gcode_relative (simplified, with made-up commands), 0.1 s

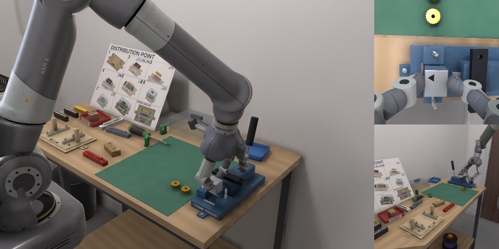R 481 -197 91, 10 21 -97, 99 3 11, 24, tips 0 -26 176, 30 96 176, 0 22 178, -30 96 176. Camera -176 -710 637, 66 62 -42, 68 -73 0

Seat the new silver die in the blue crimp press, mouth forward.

G91 G1 X0.2 Y-0.5 Z-0.5 A0.0 B-0.2 C-0.2 S9.3
